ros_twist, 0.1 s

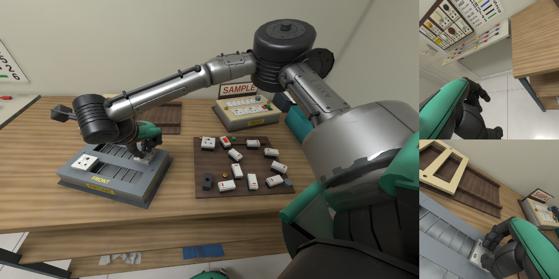R 487 -101 70, 1 1 -100, 66 -75 0, 11, tips 15 35 123, 24 61 124, 6 61 124, -10 40 66, -21 39 59. L 421 521 195, 0 0 -100, -100 0 0, 33, tips 15 -13 124, 15 -80 126, 6 -43 74, -10 -40 66, -21 -39 60. Base. Head -35 37. Camera 131 -50 436, 56 -46 -68, -57 -82 8

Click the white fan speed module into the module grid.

right_twist: {linear: {x: 0.000, y: 0.000, z: 0.000}, angular: {x: 0.00, y: 0.00, z: 0.00}}
right_gripper: {position: 0.019}
right_thumb: {thumb_x: -0.003, thumb_y: -0.016, thumb_z: 0.006}
right_index: {index_x: 0.000, index_y: 0.000, index_z: 0.000}
right_middle: {middle_x: 0.000, middle_y: 0.000, middle_z: 0.000}
right_ring: {ring_x: 0.000, ring_y: 0.000, ring_z: 0.000}
right_little: {little_x: 0.000, little_y: 0.000, little_z: 0.000}
left_twist: {linear: {x: 0.000, y: 0.000, z: 0.000}, angular: {x: 0.00, y: 0.00, z: 0.00}}
left_gripper: {position: 0.034}
left_thumb: {thumb_x: 0.000, thumb_y: 0.000, thumb_z: 0.000}
left_index: {index_x: 0.000, index_y: 0.000, index_z: 0.000}
left_middle: {middle_x: 0.000, middle_y: 0.000, middle_z: 0.000}
left_ring: {ring_x: 0.000, ring_y: 0.000, ring_z: 0.000}
left_little: {little_x: 0.000, little_y: 0.000, little_z: 0.000}
cmd_vel: {linear: {x: 0.000, y: 0.000}, angular: {z: 0.00}}
head: {pan: 0.00, tilt: 0.00}
